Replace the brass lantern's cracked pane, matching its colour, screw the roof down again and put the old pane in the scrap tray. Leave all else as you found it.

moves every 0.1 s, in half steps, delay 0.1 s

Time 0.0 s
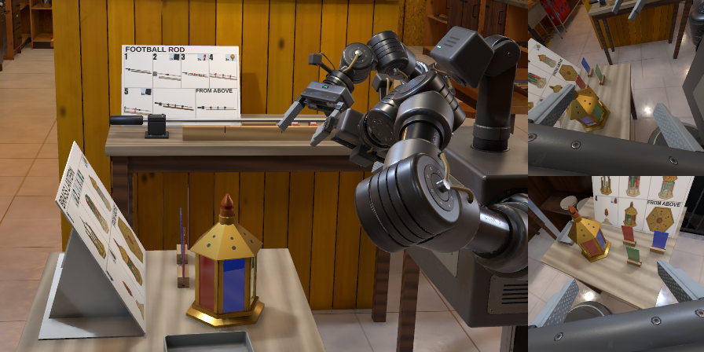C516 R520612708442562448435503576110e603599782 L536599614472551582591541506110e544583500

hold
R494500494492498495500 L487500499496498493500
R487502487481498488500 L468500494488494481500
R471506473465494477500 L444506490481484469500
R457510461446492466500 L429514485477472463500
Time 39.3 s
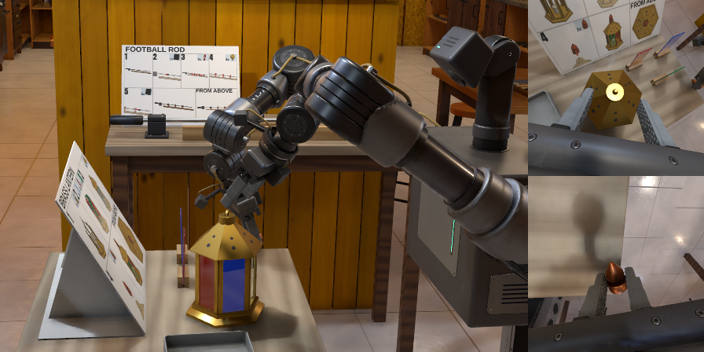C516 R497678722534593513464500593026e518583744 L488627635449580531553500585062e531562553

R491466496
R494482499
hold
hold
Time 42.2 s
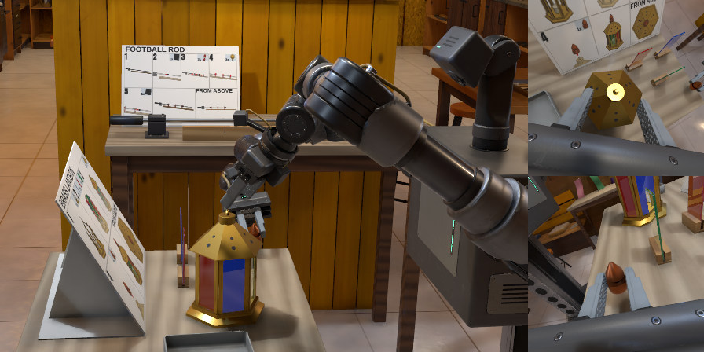C516 R499673712518526405402507483026e553620779 L488627635449580531553500585062e531562553

R511542484
R505534485
R503524489
R503520489
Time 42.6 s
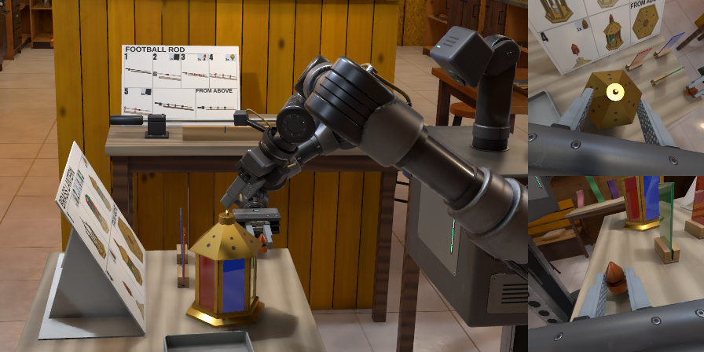C516 R501680709515521403401500485026e553623779 L488627635449580531553500585062e531562553

R500514493
hold
R500500500
hold
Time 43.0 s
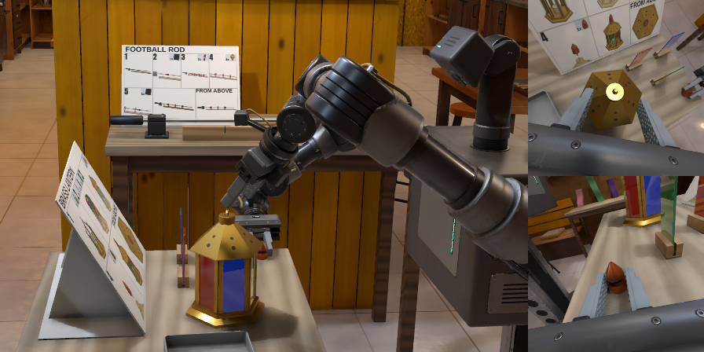C516 R502682708515521403401500485026e552623778 L488627635449580531553500585062e531562553

hold
hold
R500500500500500500515
R500500500500500500514
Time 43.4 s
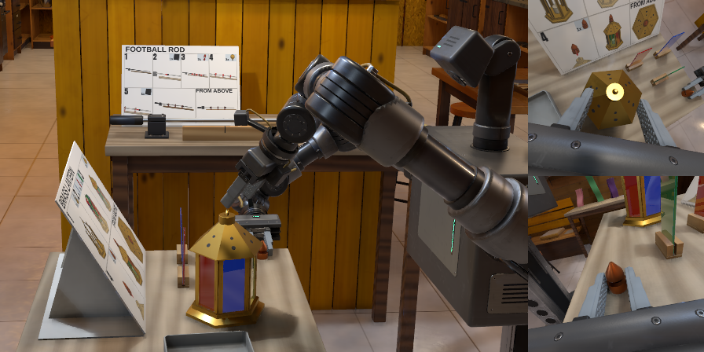C516 R502682708515521403401500485026e553623778 L488627635449580531553500585062e531562553

hold
hold
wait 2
L493514504500500500493
L486528508500500500484
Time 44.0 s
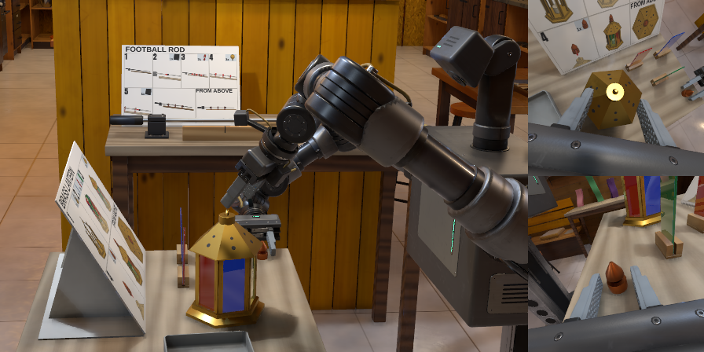C516 R502682708515521403401500485040e553623778 L488628635449580531553500585061e530563554

L480542513
L478542514
L481536512
L487524506
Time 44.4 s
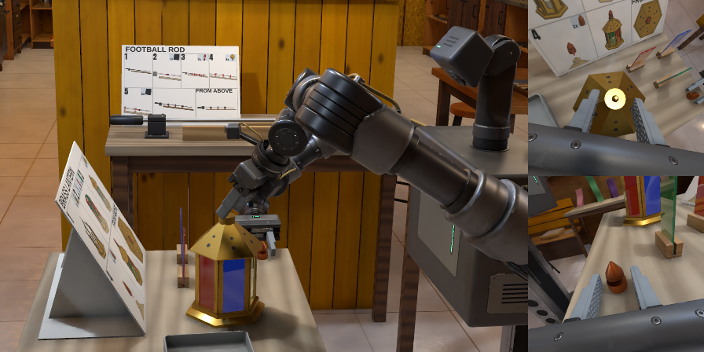C516 R502682708515521403401500485040e553623778 L484636638449580531553500585046e527568557

L495512503
L498504501
hold
L500500500500500500460
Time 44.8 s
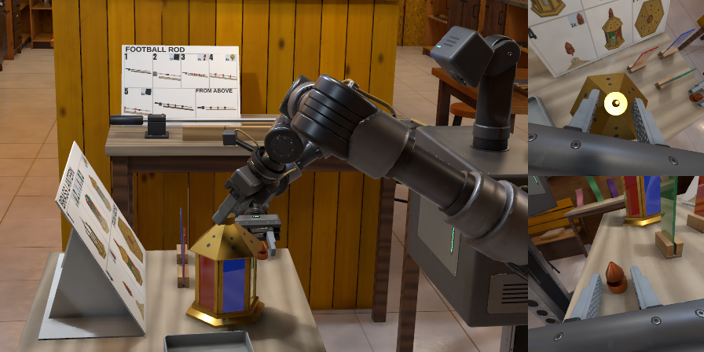C516 R502682708515521403401500485040e553623778 L483637638449580531553500585046e526569557

L500500500500500500460
L502500499500500500460
L502498499500500500471
hold
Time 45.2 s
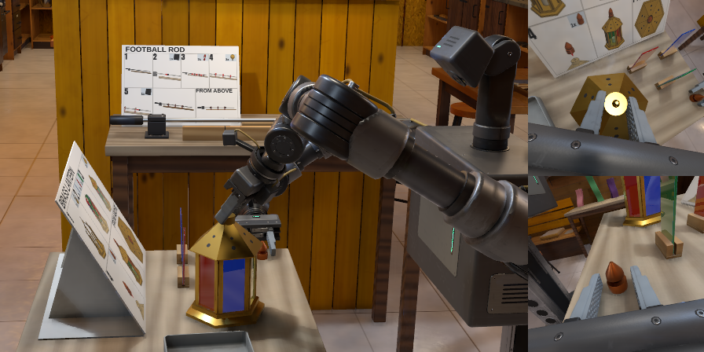C516 R502682708515521403401500485040e553623778 L483637638449580531553500585029e526569557

hold
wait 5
L502482499
L502466499
L500450500
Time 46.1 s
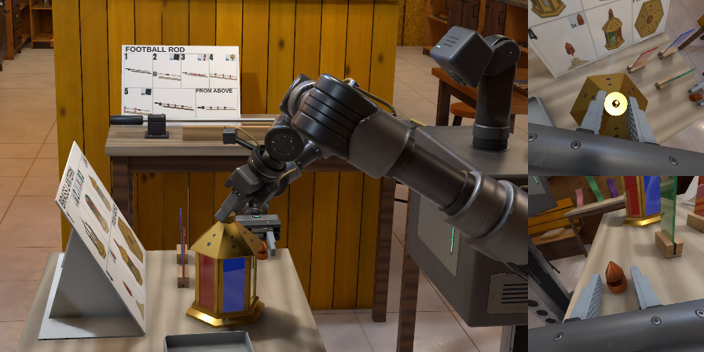C516 R502682708515521403401500485040e553623778 L483634638449580531553500585029e527568557

R502498499 L502442499
L501426497
L502418499501500502500e532456499
L500428500e529462501
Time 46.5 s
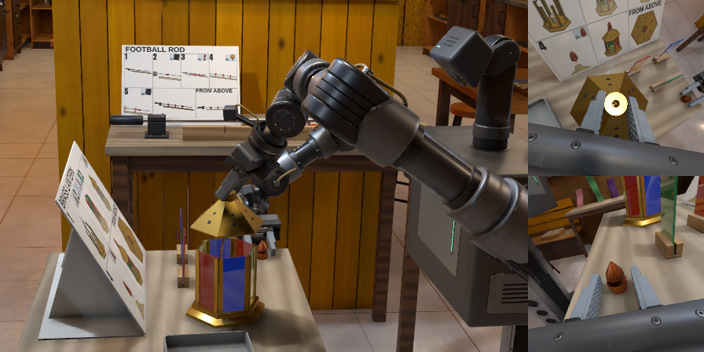C516 R502682708515521403401500485040e553623778 L483622638449580531553500585029e531561557

L500450500e523474502
L500474500
hold
hold
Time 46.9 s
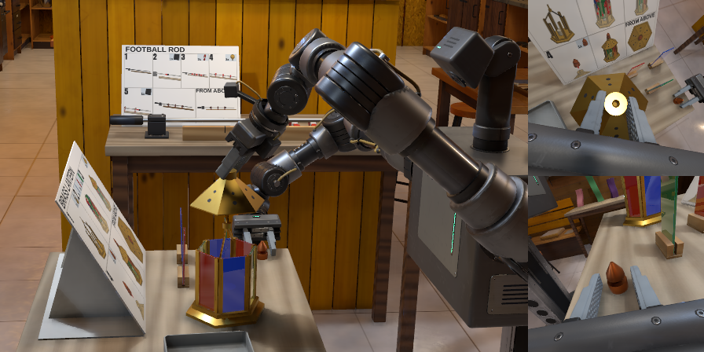C516 R502682708515521403401500485040e553624778 L483615638449580532553500585029e534558557

hold
hold
hold
L499500498
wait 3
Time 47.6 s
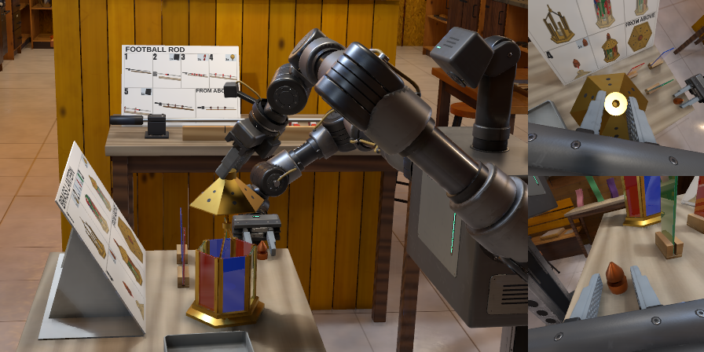C516 R502682708515521403401500485040e553624778 L483615638449580532553500585029e534558557

R498480508 L489494483
R498458515 L475490464499500498500
R495438515503496498500 L456488438499498498500
R493434504507488496500 L445492426497494499500
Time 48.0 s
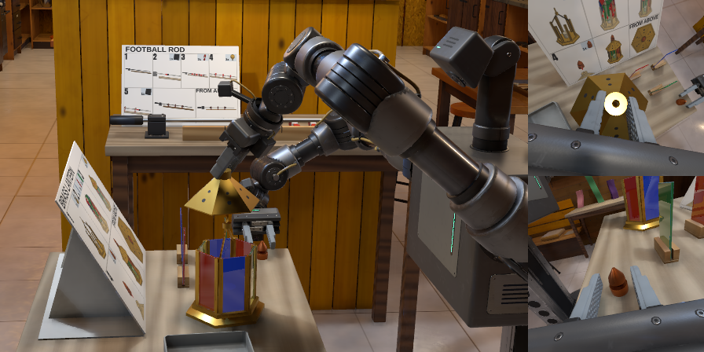C516 R501676710515522404401500485040e555622779 L479614632449580531552500585029e534558553

R489442483513480490500 L437496426497488499500
R490454461520474487503 L440502438498486501500
R492460441527472486500 L450504454498488501500
R493458429530476491492 L460504462501490502500
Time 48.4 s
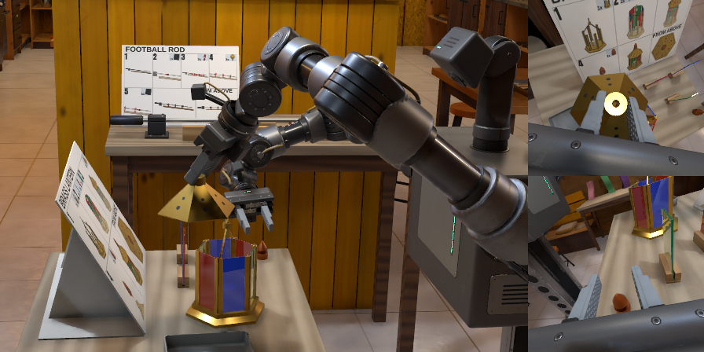C516 R499666705531531410405510471043e544615775 L467614620447581526546501589029e533561548

R498454414533488496500 L454502453501490502500
R500450406534498502487 L441502440501488502500
R500450401534508505500 L433502431501490502500
R499452400531516509496e486468485 L432502429503492501500
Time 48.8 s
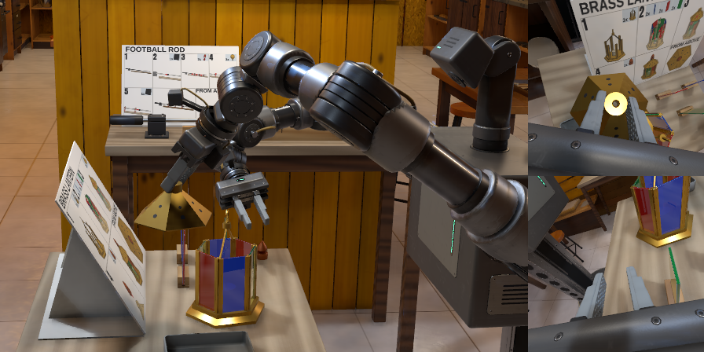C516 R499657687534550420406518470030e537608770 L457615610445580523540501592029e532563545

R498456398528522511500 L446502440503494501500
R497456396527524514495 L463500455
R497460396525526513500 L485498479501498502500
R497462396525526513500
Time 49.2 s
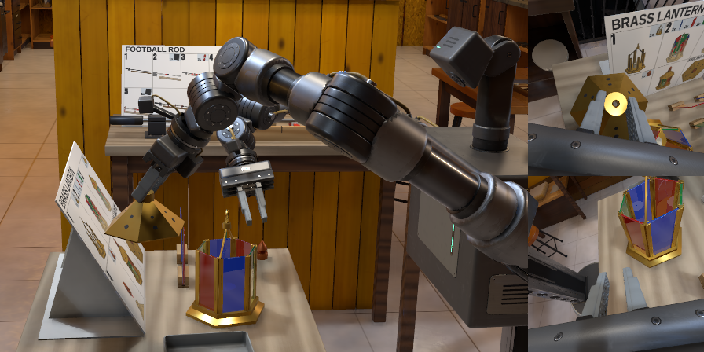C516 R498649668519566428402514488021e532601765 L449615600444580522537500593029e530566542

R498470402522526512500
R496476411519522512500e450442435
R497486431514518508500
R496492444511516507503
